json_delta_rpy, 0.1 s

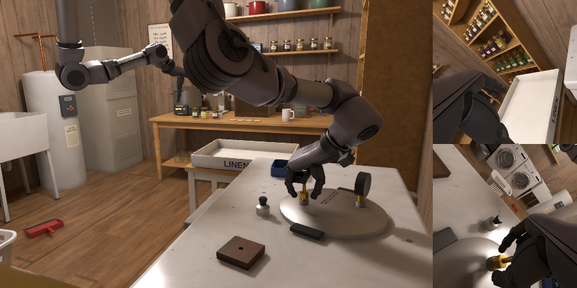R 372 -341 910, 23 14 -96, -42 91 3, 16, tips 15 25 125, 22 68 126, 5 44 74, -11 40 65, -27 37 59. L 487 327 1105, 22 1 -98, -95 24 -21, 96, tips 15 12 123, 26 -105 124, 5 -106 125, -16 -106 122, -40 -102 103. Base. Camera -211 -767 1210, 58 78 -24, 79 -61 -3

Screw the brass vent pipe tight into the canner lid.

{"right": {"position": {"x": -0.5, "y": -0.3, "z": 0.9}, "rotation": {"roll": -2.5, "pitch": 3.2, "yaw": 3.2}}}
